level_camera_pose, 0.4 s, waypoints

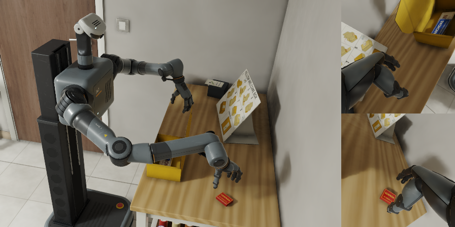R 277 979 1064, -2 100 -1, 76 2 65, 78, tips 17 -1 124, 28 94 125, 6 94 125, -17 94 121. L 100 952 1613, -20 97 15, -79 -25 56, 69, tips 17 -4 124, 27 -89 125, 6 -89 125, -16 -89 121. Base. Camera 1870, 3 53 85, 100 -6 0
R569745516498600499576502565078t500500500i500500500m500500500r500500500 L525738653480597515421475556069t500500500i500500500m500500500r500500500 B500500500

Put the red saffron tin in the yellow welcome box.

R572745516499600499576501565078 L525738653480597514421475556070t499500500m500499500
